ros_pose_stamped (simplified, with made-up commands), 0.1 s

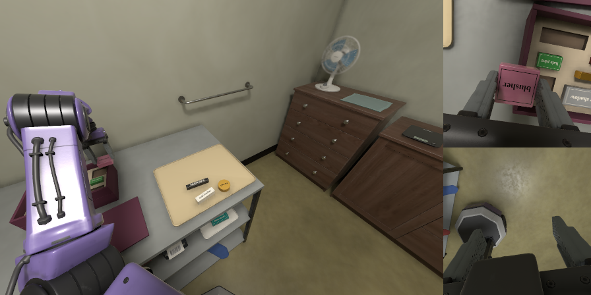R 486 -470 303, 0 0 -100, 0 -100 0, 94. L 342 677 156, -12 -17 -98, -80 60 -1, 52. Base. Camera 128 34 596, 70 31 -65, 40 -92 0
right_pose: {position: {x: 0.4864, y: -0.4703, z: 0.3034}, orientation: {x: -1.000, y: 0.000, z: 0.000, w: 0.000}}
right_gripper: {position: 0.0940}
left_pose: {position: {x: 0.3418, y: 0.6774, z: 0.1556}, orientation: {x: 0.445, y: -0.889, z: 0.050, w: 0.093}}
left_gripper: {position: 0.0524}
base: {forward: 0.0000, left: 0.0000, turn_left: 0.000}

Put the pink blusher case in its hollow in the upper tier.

right_pose: {position: {x: 0.4863, y: -0.4704, z: 0.3034}, orientation: {x: -1.000, y: 0.000, z: 0.000, w: 0.000}}
left_pose: {position: {x: 0.3149, y: 0.7204, z: 0.1437}, orientation: {x: 0.445, y: -0.889, z: 0.047, w: 0.093}}
left_gripper: {position: 0.0470}
